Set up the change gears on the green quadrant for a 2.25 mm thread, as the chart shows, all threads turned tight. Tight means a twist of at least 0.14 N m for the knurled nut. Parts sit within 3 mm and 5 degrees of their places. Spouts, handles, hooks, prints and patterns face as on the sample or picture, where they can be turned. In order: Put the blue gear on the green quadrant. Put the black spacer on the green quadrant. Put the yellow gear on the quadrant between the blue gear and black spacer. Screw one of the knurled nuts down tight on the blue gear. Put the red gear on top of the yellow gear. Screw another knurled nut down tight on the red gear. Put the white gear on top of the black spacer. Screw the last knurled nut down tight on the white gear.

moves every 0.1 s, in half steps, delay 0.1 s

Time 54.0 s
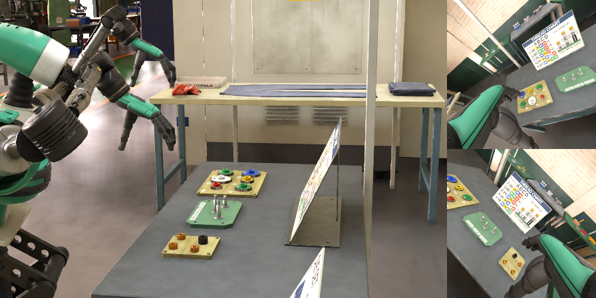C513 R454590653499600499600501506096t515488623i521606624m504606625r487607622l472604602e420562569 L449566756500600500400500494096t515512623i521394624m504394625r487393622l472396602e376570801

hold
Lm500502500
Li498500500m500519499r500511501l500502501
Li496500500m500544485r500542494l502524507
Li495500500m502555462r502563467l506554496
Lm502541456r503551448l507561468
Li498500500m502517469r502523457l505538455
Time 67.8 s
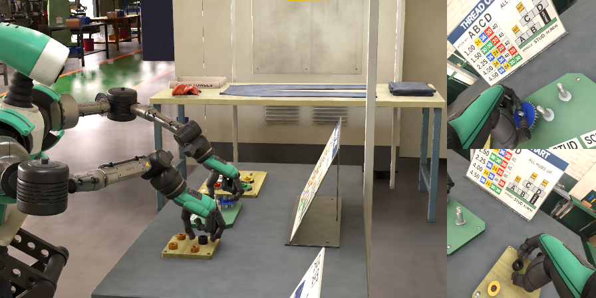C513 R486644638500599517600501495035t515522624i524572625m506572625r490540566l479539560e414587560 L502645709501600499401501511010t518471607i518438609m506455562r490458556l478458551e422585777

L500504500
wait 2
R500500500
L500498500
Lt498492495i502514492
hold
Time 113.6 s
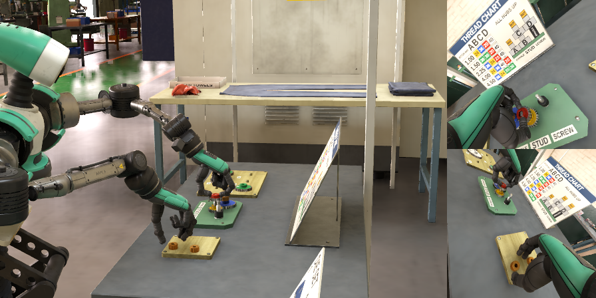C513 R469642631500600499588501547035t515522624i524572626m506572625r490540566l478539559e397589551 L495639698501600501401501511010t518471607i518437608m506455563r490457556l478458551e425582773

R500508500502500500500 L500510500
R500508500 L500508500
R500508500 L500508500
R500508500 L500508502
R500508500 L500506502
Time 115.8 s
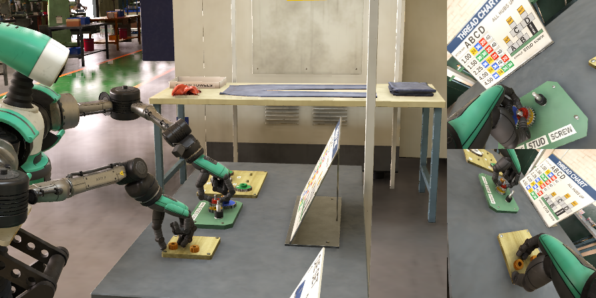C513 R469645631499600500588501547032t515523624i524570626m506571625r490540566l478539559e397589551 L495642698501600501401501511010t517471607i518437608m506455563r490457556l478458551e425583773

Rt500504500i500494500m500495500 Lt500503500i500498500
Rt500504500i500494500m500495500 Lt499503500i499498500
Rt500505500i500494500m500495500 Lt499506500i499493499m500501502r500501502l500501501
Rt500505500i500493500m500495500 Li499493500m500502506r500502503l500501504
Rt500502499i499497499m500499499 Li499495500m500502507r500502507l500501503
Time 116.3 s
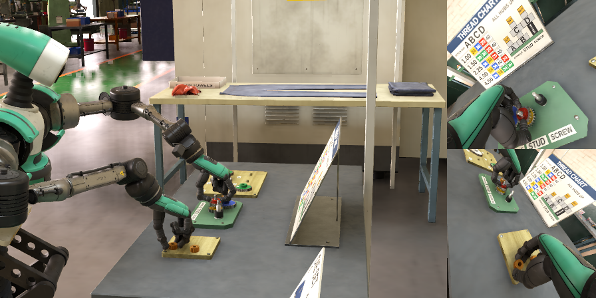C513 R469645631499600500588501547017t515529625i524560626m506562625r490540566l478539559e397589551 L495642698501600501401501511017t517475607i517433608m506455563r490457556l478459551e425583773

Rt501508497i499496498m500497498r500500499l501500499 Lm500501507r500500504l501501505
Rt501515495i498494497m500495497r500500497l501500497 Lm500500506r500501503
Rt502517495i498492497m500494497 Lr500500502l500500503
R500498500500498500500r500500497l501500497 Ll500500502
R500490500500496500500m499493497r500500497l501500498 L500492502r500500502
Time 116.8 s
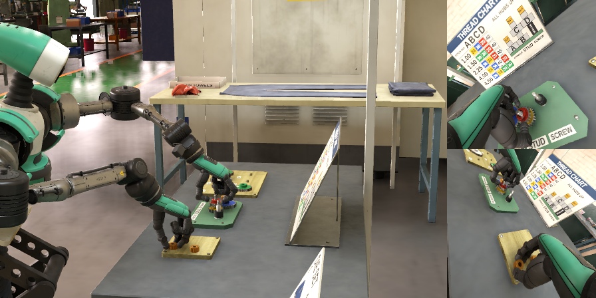C513 R469645631499600500588501547014t515531624i524559626m506561625r490540563l479539557e397589551 L495642697501600501401501511021t516479607i517428608m506457573r490459563l478460557e425583773

R500480500500494500500l500500498 L500484504500498500500r500500502l501500501
R498464500500490500500r500500497l500500498 L499470512500496500500l501500501
R500448502500484500500 L499462526500494500500r500501501
R503432512500478500500r500501497l500501498 L502468553500492500500r500501501l500501501
R508430531500472500500 L504480581500490500500
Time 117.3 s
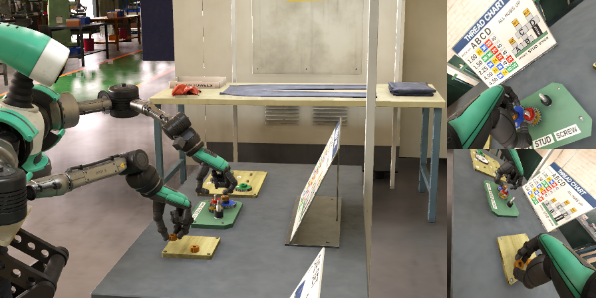C513 R469638631500600500584501554014t515531624i524559626m506561625r490540559l479539554e397588551 L495636700501600501400501508022t516479607i517428608m506457574r490459565l479460559e424582775

R523452561500468500500 L506492599500490502500e454496551
R534478587500468500500t501515496r499501499l500501498 L505500607500490502500e450494548
R538494599500468500500 L505502609500488500500
R538498601500466500500 L505498607500488500500
R536500599500466500500r500501499e586504573 L503498607500488500500
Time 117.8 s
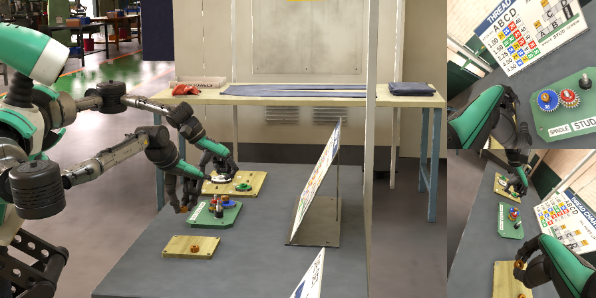C513 R476628648499600499565501576014t515531624i524559626m506561625r490541557l478541551e415588560 L497634726501600501400501498022t516479607i517428608m506457574r490460566l478461560e411581787

R536498599500466500500e577500578 L505498607500488500500
R536498599500468498500e570504585 L505500607500488500500
R536498599502468498500e562506590 L505498607500488500500
R536500599502468498500e555506597 L503502607500488500500
R537500595500468498500e546504600 L504506601500488500500
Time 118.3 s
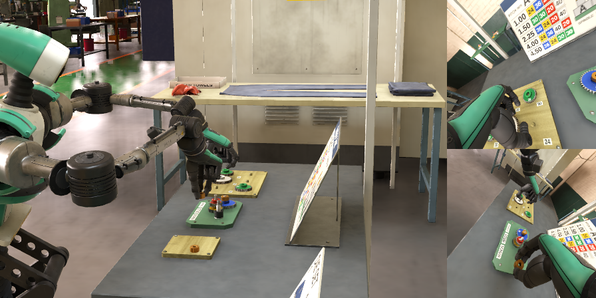C513 R486628675499600499538502593014t515531624i524559626m506561625r490542556l478541551e435589582 L498634756500600500401500487022t516479607i517428608m506457574r490460566l478461560e399583795

R531502580500472498500e535504591 L503522579500490500500
R525506561502478500500e523506573 L502536551500492500500
R518512538502486500500 L501534524
R510516521500490498500 L501526508500496500500
R503512508 L498516500
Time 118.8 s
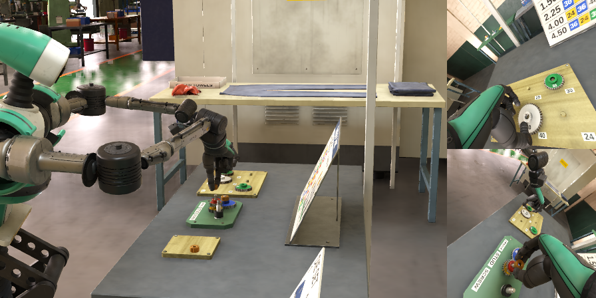C513 R494629695498600499515501599014t515531624i524559626m506561625r490542556l478541551e444591605 L499640774500600500402500479022t516479607i517428608m506457574r490460566l478461560e394585798

R500504502
hold
hold
hold
R500504498
R500506498
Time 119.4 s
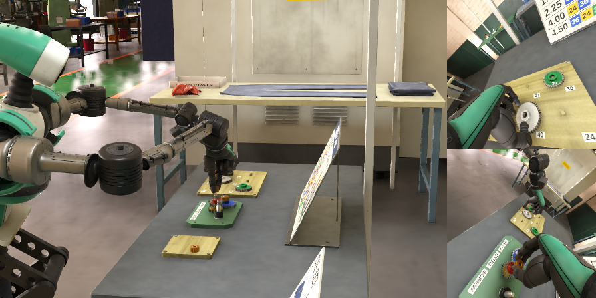C513 R494631696499600499513501599014t515531624i524559626m506561625r490542556l478541551e444591606 L499642774500600500402500478022t516479607i517428608m506457574r490460566l478461560e394585798

R500508500
R502508500
R500508500
R500508500
R500508500t500515495m500494498r500501499
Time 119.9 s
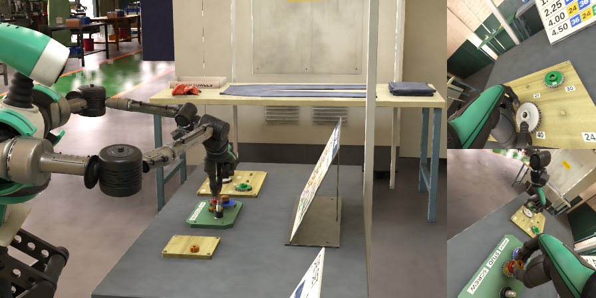C513 R494633696499600499513501599014t515531624i524559626m506561625r490542556l478541551e444592606 L499642774500600500402500478022t516479607i517428608m506457574r490460566l478461560e394585798

R500508500
R498508500
R498506500500508500500
R500504500500542500500
R500502498500576500500
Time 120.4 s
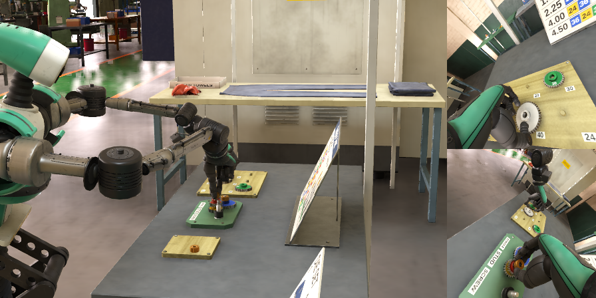C513 R494635696499600499515501599014t514531624i524559626m506562625r490543556l478541551e444593606 L499642774500600500402500478022t516479607i517428608m506457574r490460566l478461560e394585798

R500504498500592500500e495494477
R500504498500598500500t503514496m500493497e498516500
R500502498500602500500
R500504498498606500500
R500502498498582500500
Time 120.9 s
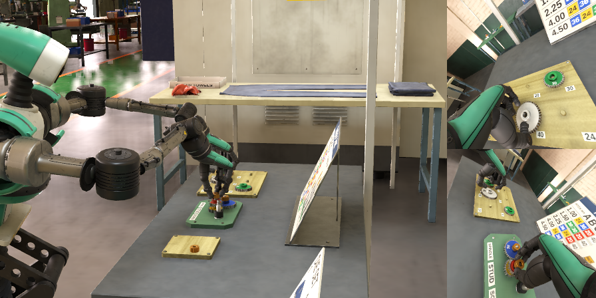C513 R494635696499600500582501557014t514532624i524559626m506562625r490543556l478541551e443593603 L498642774500600500402500478022t516479607i517428608m506457574r490460566l478461560e394585798

R498502498498538498500 L500498500
R498502498500510500500
hold
hold
R500502498t501506499i499496499m500497499
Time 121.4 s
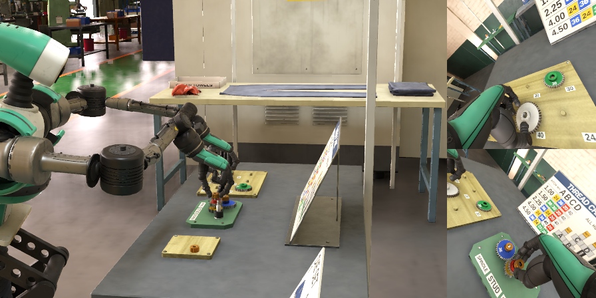C513 R494635696500600500597500523014t514532624i524559626m506562625r490543556l478541551e445593609 L499642774500600500402500478022t516479607i517428608m506457574r490460566l478461560e394585798

Rt500499500i500501500m500501500
R506500499498500500500
R514502500498502500500t500499500i500502500m500502500
R520502504498504500500t500499500i500503500m500503500
R521500513t500500499i500504500m500504500
R520500517t500497499i500511500m500508500r500498503l501498502
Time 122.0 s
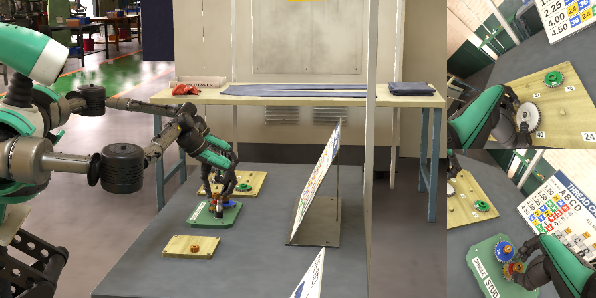C513 R497635697500600498598501522027t514522625i524562626m506565625r490543556l478541551e445592611 L498642774500600500402500478022t516479607i517428608m506457574r490460566l478461560e394585798

R520502517t501501499r500498506l500498505
R521502509t501504499r500499504
R522502501t500507499r500501505
R521500490t498508498r500500505l501500502
R518500484t495509498r500499505
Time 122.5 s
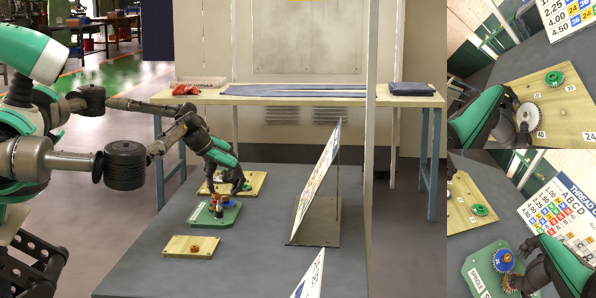C513 R501635700499600498598501521042t519515625i524572626m506572625r490541561l478539555e445592616 L498642774500600500402500478022t516479607i517428608m506457574r490460566l478461560e394585798

R513500477t493507499l501500502
R505500472t490503500l500500502
R497500473t488498501
R486502478t490492501l500500502
R481502490t494491502e498496482
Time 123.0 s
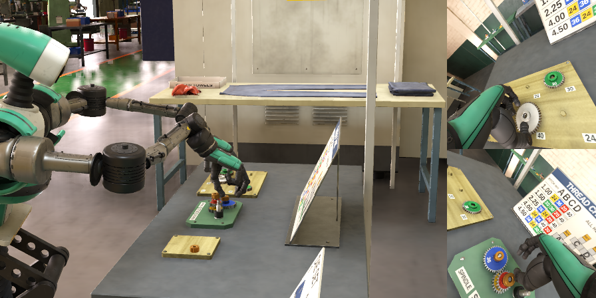C513 R503635695500600499598500521028t513530622i524572626m506572625r490540566l479539558e445593613 L499642774500600500402500478022t516479607i517428608m506457574r490460566l478461560e395585798

R482500500t498491501
R483498506t502494501
R484500512t504496501
R490500517t506497501
R496500520t507500501
